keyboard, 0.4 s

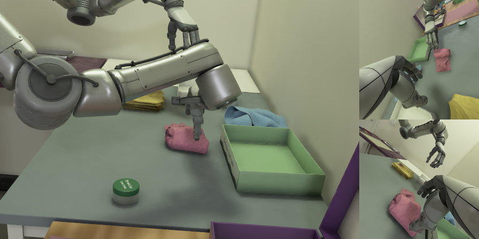R 68 385 979, -4 93 37, -10 -38 92, 74, tips 11 6 134, 25 96 135, 7 96 135, -11 97 131. L 22 275 1277, 0 100 0, -65 0 76, 48, tips 13 -18 134, 25 -82 136, 7 -83 135, -11 -83 131. Base. Camera 467, 3 36 93, 100 -8 0

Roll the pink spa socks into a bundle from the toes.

R> a3 f19 w3 q2 x10 thumb 1 5 0 index 0 -6 0 middle 0 -5 0 ring 0 -6 0 L> w1 x1
